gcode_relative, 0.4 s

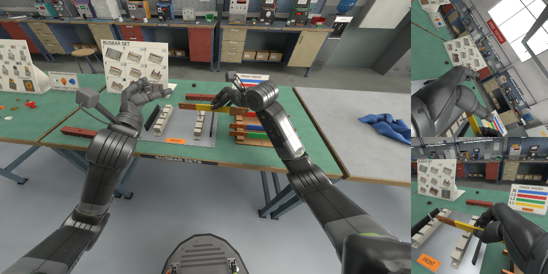R 603 -73 141, 19 62 -76, 98 -16 11, 1, tips 15 38 125, 22 54 126, 4 53 125, -13 52 122, -29 50 109. L 515 118 279, 74 -67 8, -67 -74 6, 96, tips 15 12 123, 21 -106 124, 4 -106 125, -13 -107 122, -28 -104 102. Base. Camera 119 -5 479, 67 -5 -74, -6 -100 1

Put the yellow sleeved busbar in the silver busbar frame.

T1 G91 G1 X-4.5 Y91.1 Z-0.3 A-0.2 B-0.2 C0.8 S0.0
T1 M100 (thumb) 0.2 0.9 -0.4
T1 M100 (little) 1.0 -0.7 0.1
T2 G91 G1 X0.1 Y0.7 Z-0.1
